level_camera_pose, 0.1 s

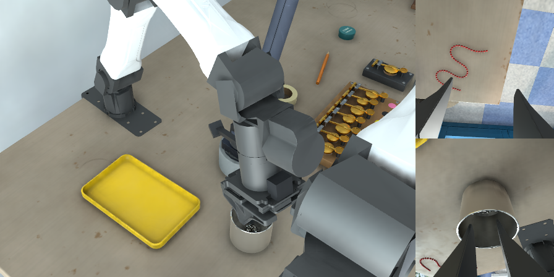R 66 606 441, 16 96 -24, 81 1 58, 29. L 140 499 215, 4 100 -1, 74 -4 -67, 75. Camera 667, 0 71 71, 100 0 0
R517651360516596476581501558029 L535625304504600499574496433075

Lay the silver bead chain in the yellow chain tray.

R517655360516596475581501558029
